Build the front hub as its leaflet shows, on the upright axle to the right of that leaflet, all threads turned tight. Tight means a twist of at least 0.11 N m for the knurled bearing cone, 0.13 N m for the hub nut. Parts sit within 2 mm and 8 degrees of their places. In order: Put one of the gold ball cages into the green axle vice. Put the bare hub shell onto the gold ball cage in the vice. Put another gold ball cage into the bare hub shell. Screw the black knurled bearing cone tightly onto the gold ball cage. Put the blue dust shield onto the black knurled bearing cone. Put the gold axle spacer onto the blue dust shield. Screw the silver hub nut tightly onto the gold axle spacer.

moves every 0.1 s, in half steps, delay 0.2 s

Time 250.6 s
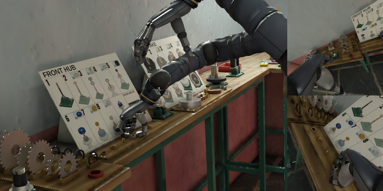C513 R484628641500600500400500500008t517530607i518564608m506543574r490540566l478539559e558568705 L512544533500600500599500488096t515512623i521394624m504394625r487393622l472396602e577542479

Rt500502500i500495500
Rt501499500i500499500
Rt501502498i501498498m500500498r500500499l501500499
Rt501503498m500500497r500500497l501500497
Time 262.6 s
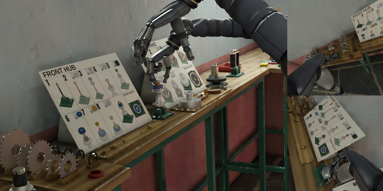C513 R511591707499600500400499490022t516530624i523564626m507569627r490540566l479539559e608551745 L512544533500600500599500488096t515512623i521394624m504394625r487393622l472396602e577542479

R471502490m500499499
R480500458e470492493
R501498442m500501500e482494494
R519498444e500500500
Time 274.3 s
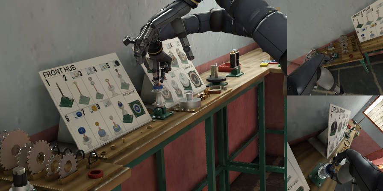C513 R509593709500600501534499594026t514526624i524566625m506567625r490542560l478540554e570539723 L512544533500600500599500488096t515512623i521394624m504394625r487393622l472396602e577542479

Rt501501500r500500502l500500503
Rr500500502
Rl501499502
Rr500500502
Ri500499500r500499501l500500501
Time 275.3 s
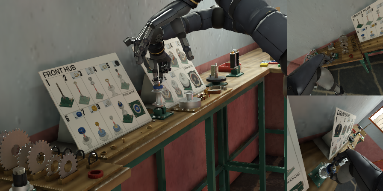C513 R508593709500600501503499600020t515530624i524564625m506566625r490540565l478539559e577533728 L512544533500600500599500488096t515512623i521394624m504394625r487393622l472396602e577542479

R500500500500398500500
R500500500500398502500
R500498500500398502500
R500498500500424502500
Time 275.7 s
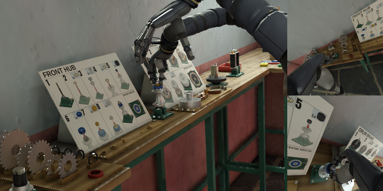C513 R509593709501600500434500575023t515528624i524567625m506566625r490540566l478539560e593536738 L512544533500600500599500488096t515512623i521394624m504394625r487393622l472396602e577542479

R500498502499464502500
R498500500
hold
hold
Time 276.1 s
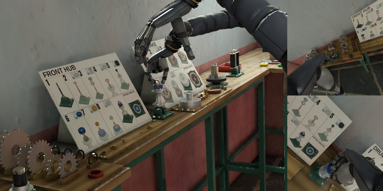C513 R509593709499600500408499539023t515528624i524567625m506566625r490540566l478539560e601538742 L512544533500600500599500488096t515512623i521394624m504394625r487393622l472396602e577542479

hold
Rt500504500i500496500m500496500
hold
R500500500500500498500t500504500m500496500
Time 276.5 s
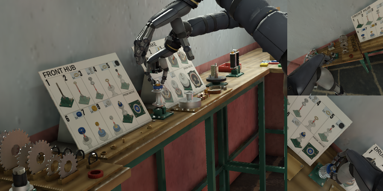C513 R509593709499600500408499539023t515528624i524567625m506566625r490540566l478539560e601538742 L512544533500600500599500488096t515512623i521394624m504394625r487393622l472396602e577542479

Rt500503500i500496500m500496500
Rt500503500i500496500m500496500
Rt500503500i500496500m500501500
Rt500499500i500496500m500501500
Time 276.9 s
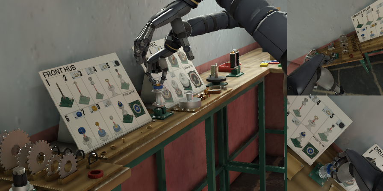C513 R509593709500600500408500539014t515532624i524562625m506561625r490540566l478539560e601538742 L512544533500600500599500488096t515512623i521394624m504394625r487393622l472396602e577542479

Rt500504499i500499500m500497499l501500499
Rt501512496i499495498m500492497r500500497l501501498
Rl501500497
Rt501514495i499494497m499493497r500500497
R502500500m499492497r500500497l501500497
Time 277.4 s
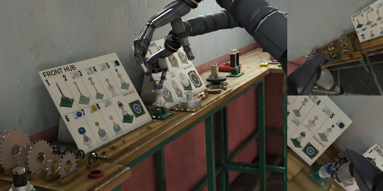C513 R509593709500600500408500539011t515534624i524559625m507561625r490540565l479539559e601538742 L512544533500600500599500488096t515512623i521394624m504394625r487393622l472396602e577542479

Ri499494498r500500497
Rr500500497l501500498
Rr500500497l500500498
R500500500500510500500
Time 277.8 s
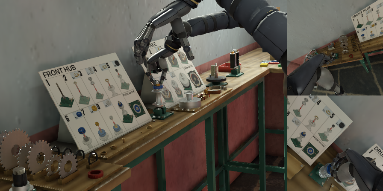C513 R509593709500600500408500539010t516535623i524559625m506561625r490540561l480539555e601538742 L512544533500600500599500488096t515512623i521394624m504394625r487393622l472396602e577542479

R500500500500548500500r500501497l500500498
R500500500500588500500e433478469
R500500500502606500500
R500498500502600500500t504513496i498494498m500491496r499501498l500501499
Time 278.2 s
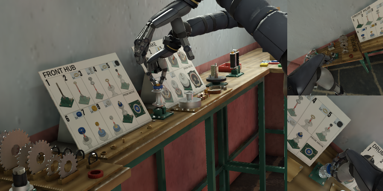C513 R509593709500600499415500552010t515535623i524559625m506561625r491540559l479539553e598538741 L512544533500600500599500488096t515512623i521394624m504394625r487393622l472396602e577542479

R502500501500562500500t506514496i498494498m500490496
R503500503t508516495i498493498m500488495r499501499
R505500503500504500500t509519493i497492497m499487494r500502499l500501499
L502498501
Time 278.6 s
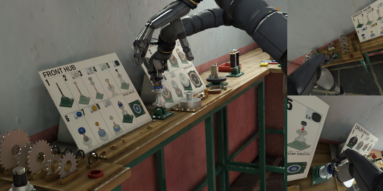C513 R508593709500600500464500593009t510536623i524558625m506561625r490541557l479540552e583534733 L511544533500600500599500488096t515512623i521394624m504394625r487393622l472396602e577542479

Ri497490496m499491496l500501499
Ri498488496
hold
R500500500500528500500
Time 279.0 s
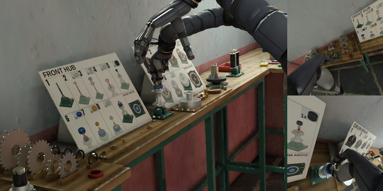C513 R509593709500600500465500594008t513536623i524560625m506557624r490543556l478541551e583534733 L512544533500600500599500488096t515512623i521394624m504394625r487393622l472396602e577542479

R498500500500570500500e450494463
R498500500500572498500e449488459
R498500499500538498500t510520492i497489495
R500500500500510500500
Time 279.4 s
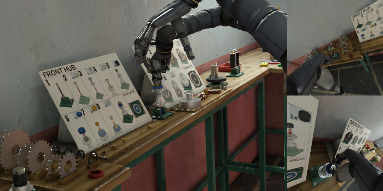C513 R509593709500600500494500600007t511536623i525559625m506557624r490543556l478541551e576533727 L512544533500600500599500488096t515512623i521394624m504394625r487393622l472396602e577542479

hold
Rt511518494m500494497
Rt506509498i498494498m500498499
Rt499500500i500500501m500501500
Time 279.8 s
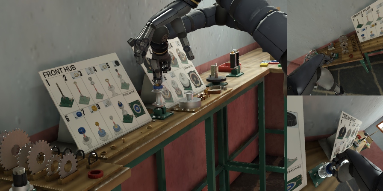C513 R509593709500600500504500600005t511537623i525559625m506555624r490543556l478541551e575533726 L512544533500600500599500488096t515512623i521394624m504394625r487393622l472396602e577542479

Rt500498500i500501500m500502500
Rt500497500i500503500m500503500
R498500500t501496499i500504499m500505500
Rt503493501i500506500m500509501r500498502l500499501
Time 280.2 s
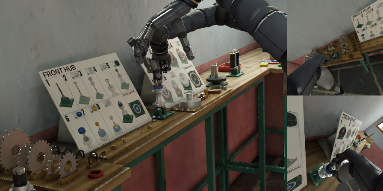C513 R509593709500600500504500600008t509535623i525561626m506557624r490543556l478541551e575533726 L512544533500600500599500488096t515512623i521394624m504394625r487393622l472396602e577542479

Rt505492501i499505500m501510501r500499504l500499503
Rt504494501m501506501r500498507l501498507
Rt503498501i499501500
Rr500500504l500500503
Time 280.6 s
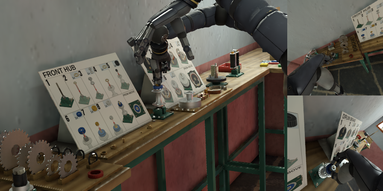C513 R509593709500600500504500600024t513527624i525567625m506567625r490542558l478540553e575533726 L512544533500600500599500488096t515512623i521394624m504394625r487393622l472396602e577542479

Rr500500502l500500502
Rr500500502l500500502
hold
Rr500500502
Rt500501500r500499501
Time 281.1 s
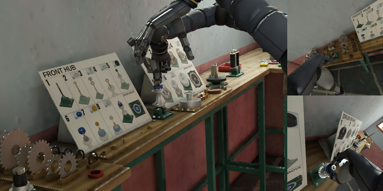C513 R509593709500600500504500600026t515527624i524567625m506568625r490541565l478539559e575533726 L512544533500600500599500488096t515512623i521394624m504394625r487393622l472396602e577542479

R500500500500476500500i500499500m500499500r500499501
R500500500500438500500
R502498501500414500500
R502498501500406500500
R502500501500404500500
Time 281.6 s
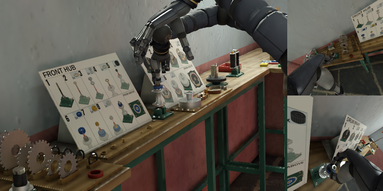C513 R508593709500600500475500597024t515527624i524567625m506567625r490540566l478539559e582533732 L511544533500600500599500488096t515512623i521394624m504394625r487393622l472396602e577542479

R500500500498404500500e580514543
R500500500498430500500
R502500500500468502500
R500500500500492502500
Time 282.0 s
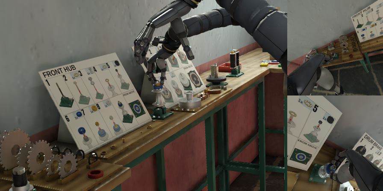C513 R509593709500600500419500559024t515528624i524567625m506567625r490540566l478539559e597536740 L512544533500600500599500488096t515512623i521394624m504394625r487393622l472396602e577542479

hold
Rt500501500
R500500500t500505500i500495500m500496500
R500498500
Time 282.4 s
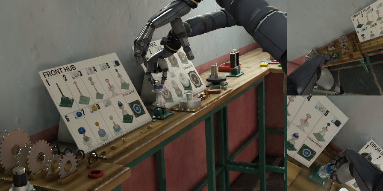C513 R509593709500600501415499553024t515528624i524567625m506567625r490540566l478539559e598536740 L512544533500600500599500488096t515512623i521394624m504394625r487393622l472396602e577542479

Rt500505500i500495500m500496500
Rt500505500i500495500m500495500
Rt500505500i500495500
Rt500499500i500495500m500498500
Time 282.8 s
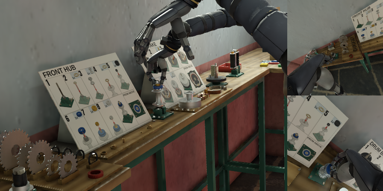C513 R509593709500600500415499553015t515532625i524561625m506563625r490540566l478539559e598536740 L512544533500600500599500488096t515512623i521394624m504394625r487393622l472396602e577542479

Rt500503499i499499499
Rt501512496i499496498m499495498r500500499l501500499
Rt502521493i498493497m499491496r500500497l501500497
Rt502518494m499492497
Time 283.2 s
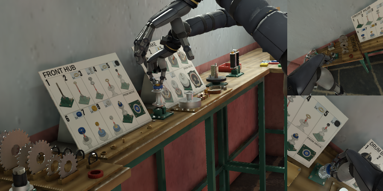C513 R509593709499600500415499553013t515532625i524558626m507561626r490540566l478539559e598536740 L512544533500600500599500488096t515512623i521394624m504394625r487393622l472396602e577542479

Rr500500497
Rt501515495r500500497l501500498
Rl501501498
R500500500500528498500r500500497l500500498
R500500500500570498500t501516494m500492496r500500497l500500498
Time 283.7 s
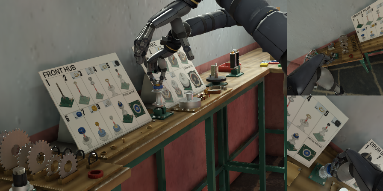C513 R509593709500600500415499553009t515535624i524558625m506561625r490540562l479539556e598536740 L512544533500600500599500488096t515512623i521394624m504394625r487393622l472396602e577542479

R498500500500600500500
R500500500500608500500t503517494i498493498m500491496r500501497l500501498e415480446
R500500502502582500500t506517494
R503498503502540500500t509518494i498493498m500488495
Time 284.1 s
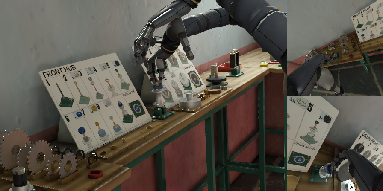C513 R508593709500600500453500588008t510536624i524557625m506561625r491540559l479540553e583533732 L512544533500600500599500488096t515512623i521394624m504394625r487393622l472396602e577542479

Rt511520493i498493497m500487494r499501499l500501499
Rt512521492m500486494
Rr499501499l500501499
R505500503500528500500t512521492r500502499
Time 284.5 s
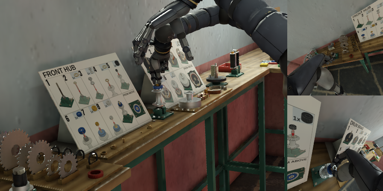C513 R508593709500600500479500598007t509537623i524555625m506562625r490541557l478541552e579532729 L511544533500600500599500488096t515512623i521394624m504394625r487393622l472396602e577542479

R505500503500570500500e456494463
R505500503500572498500e455488459
R504498501500538498500t512521492i497492497
hold
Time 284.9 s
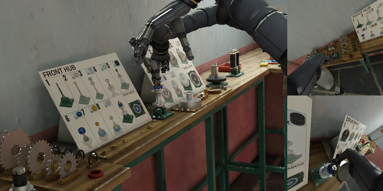C513 R508593709500600501509499600007t510537623i524556625m507561625r490543556l478542551e573531724 L511544533500600500599500488096t515512623i521394624m504394625r487393622l472396602e577542479

hold
hold
Rt506510497i499496498m499494497
R507498502t500499500i500501500m500501500
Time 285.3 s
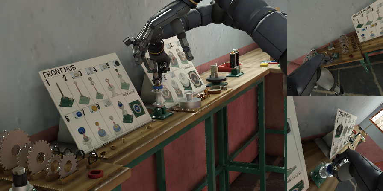C513 R508593709500600500518500598007t510536623i524556625m507561626r490543556l478542551e572531723 L511544533500600500599500488096t515512623i521394624m504394625r487393622l472396602e577542479

R507496502t500498500i500502500m500502500
R507492502t500497500i500503500m501503500
R508474498t501497500i499502500m500504500e508474498
R511454495500498500500t502491500i500509500m500508500r500499502l500499502e514456497
R520444489500486500500t503483500i499518500m500515500r500499504l500499503e529458508
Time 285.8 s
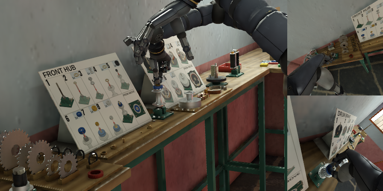C513 R509592709501600500519500598014t510533624i525560625m507564625r490543556l478542551e573529723 L512544533500600500599500488096t515512623i521394624m504394625r487393622l472396602e577542479

R534448486500472500500t503477500i499522500m500519500r500497505l501497504
R542452486500464500500t503482500i499519500m500515499r500499506l501499505
R544454485498464500500l500500503
R543456483498466500500m500503500r500500504l500500503
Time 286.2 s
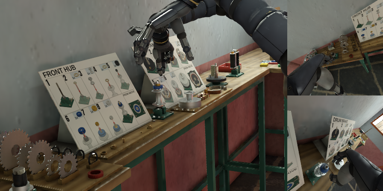C513 R514580707500600501505499600050t513514624i524579625m507581626r490541560l478539554e581522726 L512544533500600500599500488096t515512623i521394624m504394625r487393622l472396602e577542479

R541458484500468500500
R532468486502476500500r500500502l500500502
R520480491500484498500
R510490498500492498500r500500501l501500501
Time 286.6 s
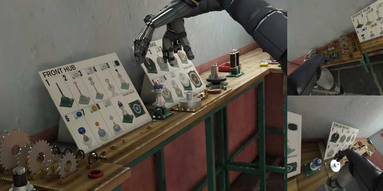C513 R523571704499600500481500598064t515508624i524586625m507586625r490540565l478539558e590519731 L512544533500600500599500488096t515512623i521394624m504394625r487393622l472396602e577542479

hold
R500500500
R500500500500500500500
hold
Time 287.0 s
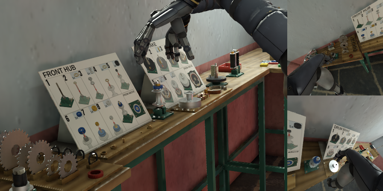C513 R525569703500600500476500597064t515507624i524586625m507586625r490540566l479539559e591519732 L512544533500600500599500488096t515512623i521394624m504394625r487393622l472396602e577542479

hold
hold
hold
hold
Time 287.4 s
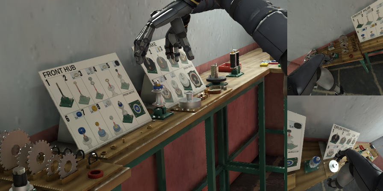C513 R525569703500600500476500597064t515507624i524586625m507586625r490540566l479539559e591519732 L512544533500600500599500488096t515512623i521394624m504394625r487393622l472396602e577542479

hold
hold
hold
hold
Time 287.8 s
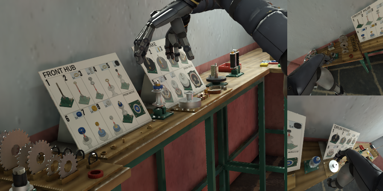C513 R525569703500600500476500597064t515507624i524586625m507586625r490540566l479539559e591519732 L512544533500600500599500488096t515512623i521394624m504394625r487393622l472396602e577542479

done
